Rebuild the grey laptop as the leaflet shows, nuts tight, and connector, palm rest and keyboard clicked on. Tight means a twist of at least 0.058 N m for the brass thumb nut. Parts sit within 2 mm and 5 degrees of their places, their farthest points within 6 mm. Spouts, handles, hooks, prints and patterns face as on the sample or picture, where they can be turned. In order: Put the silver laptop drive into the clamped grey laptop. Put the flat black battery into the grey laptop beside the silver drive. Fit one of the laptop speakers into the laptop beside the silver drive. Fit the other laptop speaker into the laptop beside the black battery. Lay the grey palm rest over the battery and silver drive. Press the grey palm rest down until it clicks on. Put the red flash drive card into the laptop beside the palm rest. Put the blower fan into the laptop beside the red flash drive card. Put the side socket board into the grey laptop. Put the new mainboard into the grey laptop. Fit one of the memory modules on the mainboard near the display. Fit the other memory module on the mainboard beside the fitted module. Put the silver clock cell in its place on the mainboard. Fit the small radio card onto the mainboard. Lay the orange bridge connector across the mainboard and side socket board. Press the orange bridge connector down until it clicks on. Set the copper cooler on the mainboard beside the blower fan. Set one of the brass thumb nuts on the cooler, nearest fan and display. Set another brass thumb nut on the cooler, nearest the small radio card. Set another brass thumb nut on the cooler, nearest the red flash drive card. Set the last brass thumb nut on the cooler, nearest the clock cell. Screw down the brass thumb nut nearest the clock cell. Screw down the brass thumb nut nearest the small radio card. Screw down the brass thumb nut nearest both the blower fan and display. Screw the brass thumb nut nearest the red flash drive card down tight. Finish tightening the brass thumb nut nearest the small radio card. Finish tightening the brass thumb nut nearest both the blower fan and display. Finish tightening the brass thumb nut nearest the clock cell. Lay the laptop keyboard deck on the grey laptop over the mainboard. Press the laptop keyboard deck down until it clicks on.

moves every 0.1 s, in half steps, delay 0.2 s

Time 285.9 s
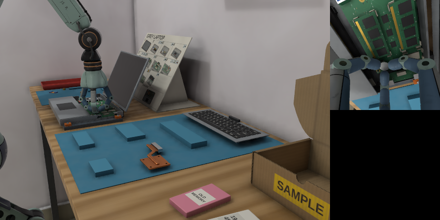C516 R439579524501600501590499457020t500481633i515509632m484508632e384449516

Rt500499500
R500496500
R500490500
R500482500
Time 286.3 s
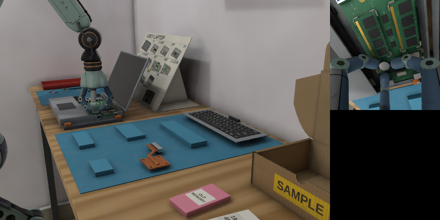C516 R439579524501600501590499457026t500479632i518510632m482510632e384449516

R500480500
R500486500
hold
hold
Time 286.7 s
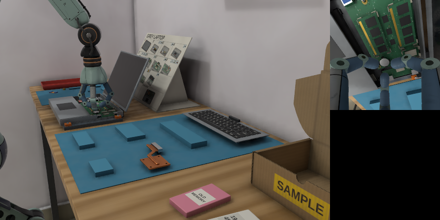C516 R439575524501600501590499457026t500479632i518510632m482510632e381447515

R497492508500498500500
R493484520500494500500t500494500i505503500m495504500
R490476536500490500500t500487504i515509508m485509508
R486470553500486500500t500483511i520512514m480512514
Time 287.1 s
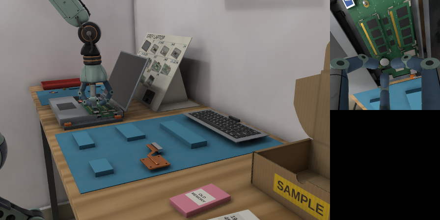C516 R439574526501600501591499459028t500477632i519510632m481511632e379446516

R483472570500482500500t500483513
R478478583501480501500
R475486597501480501500
R473494598500478500500
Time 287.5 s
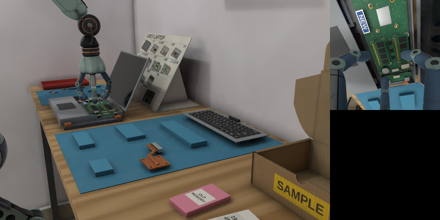C516 R435568541501600501596499471072t500457646i539522646m461522646e375445518

R474498599500478500500
R473500601501480501500t500499500
R473502601501478501500
R473500598501478501500
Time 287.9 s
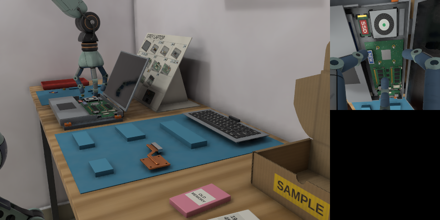C516 R429567563501600500599499487074t500456647i539522646m461523646e375446524

R474500599501480501500
R473500601501480501500
R473500601500478500500
R474500599501478499500
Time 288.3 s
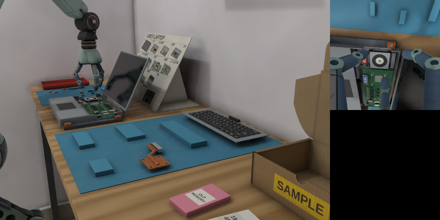C516 R423567585500600500600500503074t500455647i539522646m461523646e377450534

R477502600503478500500
R480504600501478501500
R486512597501480501500
R490522590503480500500
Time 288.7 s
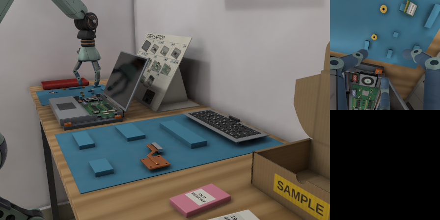C516 R417567607500600499598500520074t500455647i539522646m461523646e379456546

R495528572501484499500
R498530557500486500500
R500526535
R501520518503496500500
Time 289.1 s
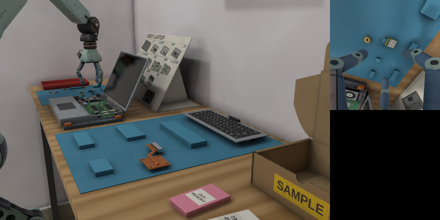C516 R416573624500600499595500532074t500455647i539522646m461523646e381466557

R500508506
R500502500
hold
hold
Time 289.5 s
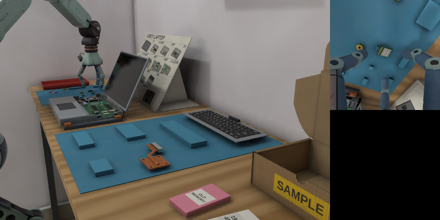C516 R416575626500600500594500534074t500455647i539522646m461523646e381468559

R498500507501508501500
R492500515504520504500
R486500526508536506500
R483502535510546507500
R483504535511546509500
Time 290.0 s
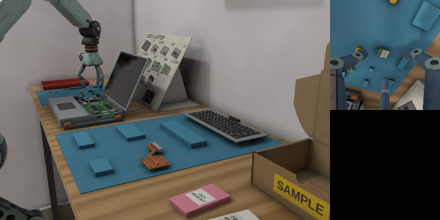C516 R415575629498600503597501524074t500455647i539522646m461523646e381468560

R486506529511542506500
R491506519508528503500
R495506510504514502500
R498504504
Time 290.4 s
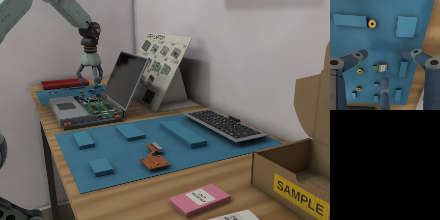C516 R411576636495599511599506492074t500455647i539522646m461523646e381469561

R499502501
hold
hold
R500502500
